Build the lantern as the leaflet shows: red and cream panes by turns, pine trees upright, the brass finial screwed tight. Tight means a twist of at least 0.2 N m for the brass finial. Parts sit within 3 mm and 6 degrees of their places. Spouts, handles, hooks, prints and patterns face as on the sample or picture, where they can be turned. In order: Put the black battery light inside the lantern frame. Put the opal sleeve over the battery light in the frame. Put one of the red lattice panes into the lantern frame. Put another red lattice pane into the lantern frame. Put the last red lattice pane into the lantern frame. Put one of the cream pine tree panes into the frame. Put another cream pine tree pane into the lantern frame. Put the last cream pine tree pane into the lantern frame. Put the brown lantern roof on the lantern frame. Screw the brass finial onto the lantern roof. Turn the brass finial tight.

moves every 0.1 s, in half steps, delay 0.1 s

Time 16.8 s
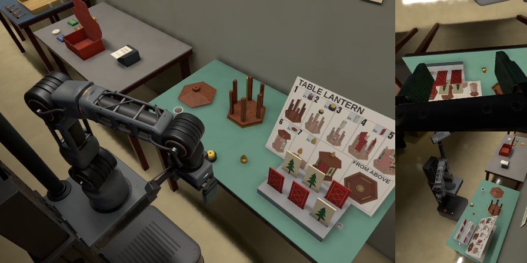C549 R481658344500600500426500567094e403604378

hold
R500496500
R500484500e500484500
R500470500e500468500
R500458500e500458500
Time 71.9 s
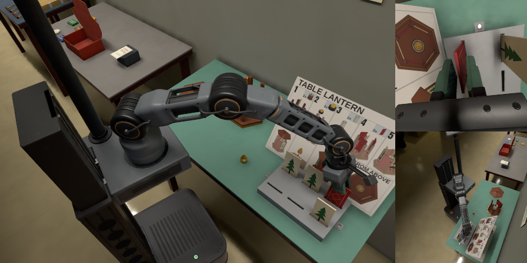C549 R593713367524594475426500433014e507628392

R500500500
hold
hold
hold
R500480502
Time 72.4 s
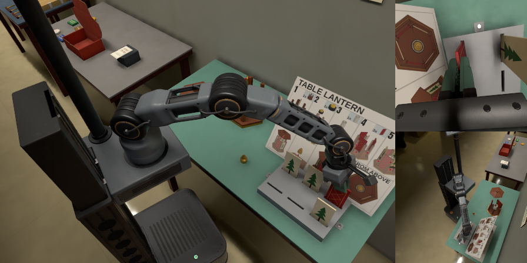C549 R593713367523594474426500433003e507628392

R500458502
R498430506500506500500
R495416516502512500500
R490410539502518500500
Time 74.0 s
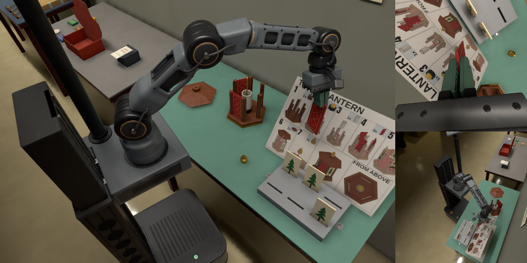C549 R580663413508595470404500472003e492601416

R460472599502522500500
R460480599502522502500
R458486601504522502500
R456496599504522500500
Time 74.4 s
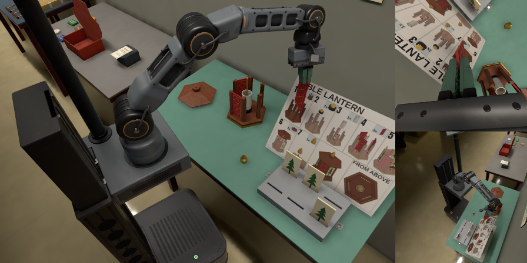C549 R570656437503596471400500491003e489600424

R452504599502522500500
R452512599502522500500
R452520597502522500500
R450528595502522500500
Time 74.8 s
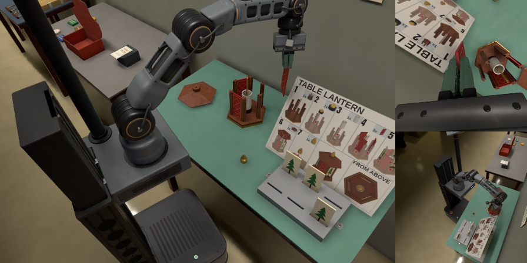C549 R561656458498596472400500507003e486601433

R451534591502522500500
R455544583504522500500
R464552566504520500500
R476550540502516500500
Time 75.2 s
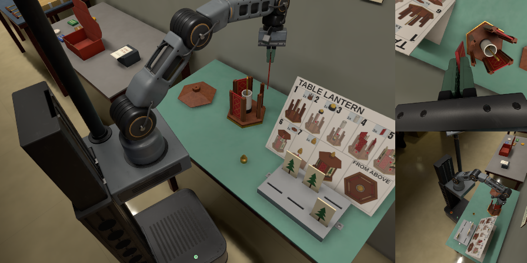C549 R551662475494596473402500521003e485604442

R491540517502510500500
R498522504502506500500
hold
hold
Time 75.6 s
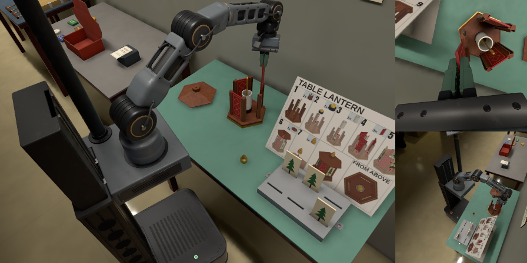C549 R547672483492597476405500531003e485607444

hold
hold
R500504500
R500508500498500500500
R498508498
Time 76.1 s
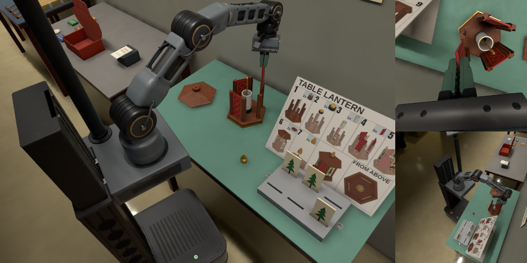C549 R547672483492597476405500532003e485607444

R498506496
R498504494
R500506494
R500508500498500502500
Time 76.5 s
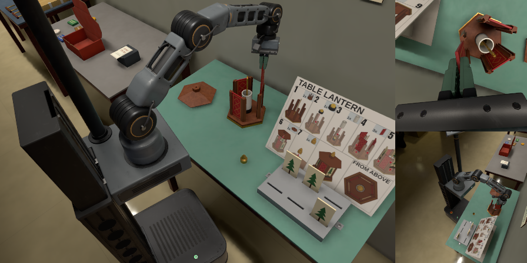C549 R547674482492597475405500532003e485607444

R500510502496500502500
R500508502
hold
hold
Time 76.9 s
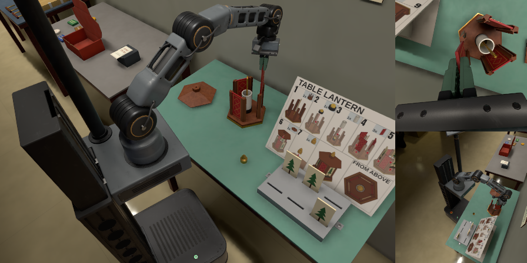C549 R547676483491596474405500532003e486608445

hold
R502510506492500502500
R505526514488500505500
R505550512488500505500
R502566506
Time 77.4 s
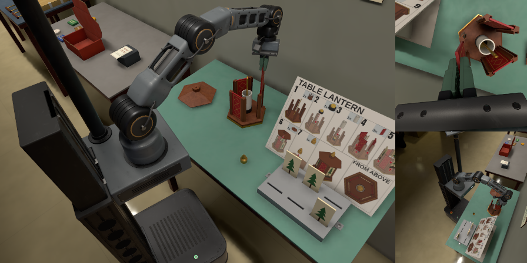C549 R547678484490595470405500532003e487613448

R500572502
R500574500
R500574500
R500572500
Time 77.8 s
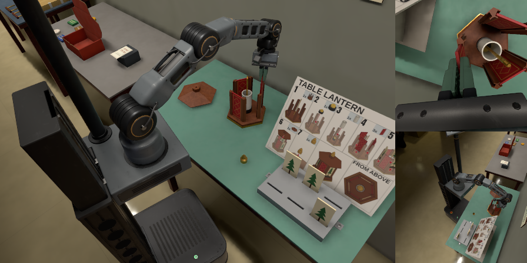C549 R547693485489594468405499532003e490621450

R500562500
R500546500
R500528500
R500518500500500500512
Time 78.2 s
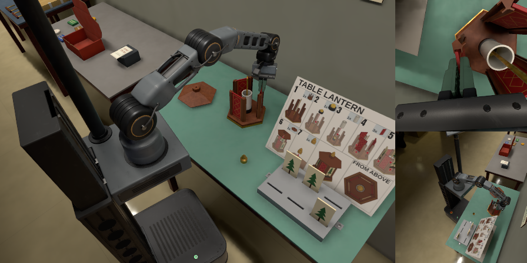C549 R548705485489594468405499532003e492627452

hold
R500502500
hold
hold
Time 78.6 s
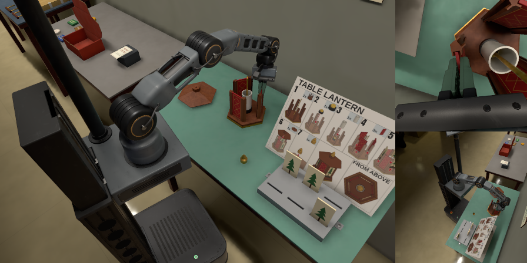C549 R547708485489594468405499532004e492628452

hold
hold
hold
R500482500
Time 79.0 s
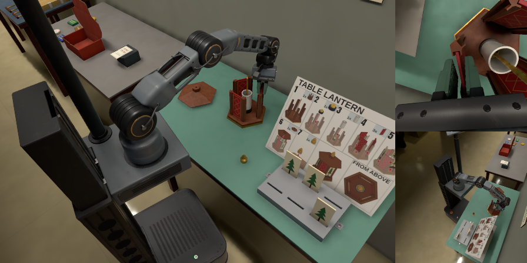C549 R547708485489594468405500532015e492628452

R500460500500498500500
R502438498500490500500
R501430490500482500500
R506440468498474500500
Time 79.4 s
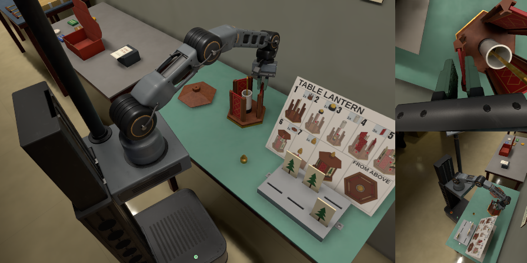C549 R548703485489594468405500530015e491624451

R511458443498470500513
R515482421500466500500
R518498407500466500500
R520510397500466500500
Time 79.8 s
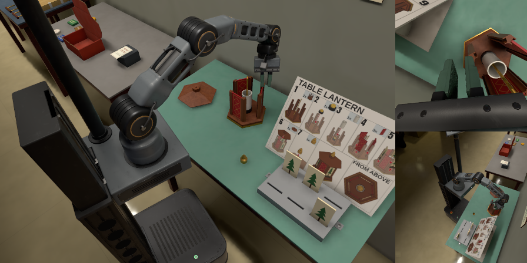C549 R550692474497594466400500508015e488612445

R520516397500468500500
R518518399500468500500
R518518399498468500500
R518518399498468500500
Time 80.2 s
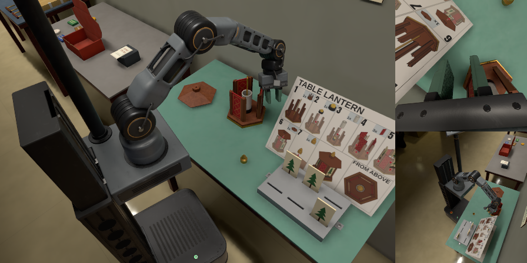C549 R554695452506594467401500484028e488603435

R518518401500468500500
R518518399500468500500
R518518399500468500500
R518518401500470500500
